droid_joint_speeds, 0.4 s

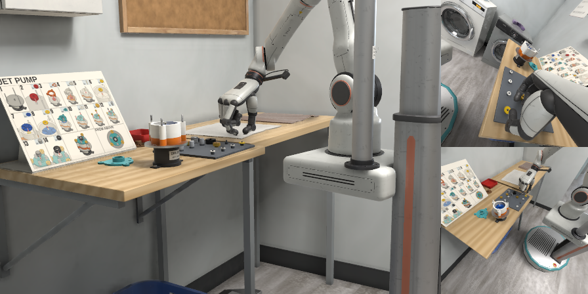R joints 10 7 126 26 72 -144, 452 77 893, 0 5 -100, 7 100 5, 11, tips 24 43 155, 25 90 157, 9 62 105, -14 57 94, -30 56 84. Torso joints 462. Base. Camera -777 1357 1174, 71 -68 -18, -70 -72 -2

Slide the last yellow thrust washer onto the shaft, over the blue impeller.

[0.02, 0.05, 0.03, 0.05, -0.06, -0.04, 0.92, 0.000, 0.000, 0.000, 0.000, 0.000, 0.000, 0.000, 0.000, 0.000, 0.000, 0.000, 0.000, 0.000, 0.000, 0.000, 0.000, 0.000, 0.000, 0.000]
